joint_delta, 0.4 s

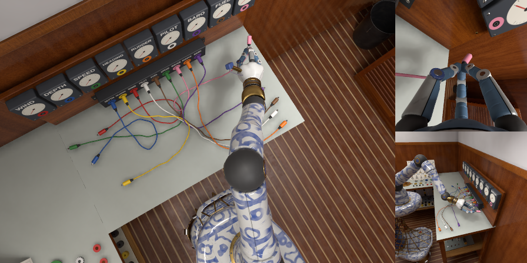R joints 9 46 -26 104 -6 -36 82, 668 -344 999, 80 -48 -36, -28 -83 48, 0, tips 0 -7 148, 4 3 148, -7 5 148. Torso joints 560. Base. Camera 342 50 2018, 16 -9 -98, -50 -87 0

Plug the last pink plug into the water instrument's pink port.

R696455623394009522743507t500515492i485490490m517489489 B500500500
